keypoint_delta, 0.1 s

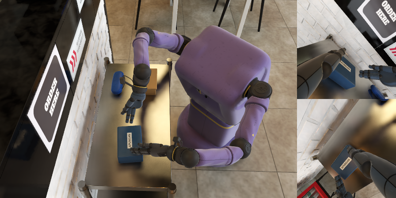R -82 930 668, -8 26 -96, -18 94 28, 26, tips 52 88 63, 26 130 85, 7 130 85. L -6 985 611, -38 15 91, 86 -31 41, 26, tips 51 -88 63, 26 -130 85, 7 -130 85. Camera 1898, -1 77 64, 100 1 0

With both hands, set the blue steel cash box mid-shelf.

R499500502502505501503496498t500500500i500500499m500500499 L499499496496502499504500502t500500500i500500500m500500501
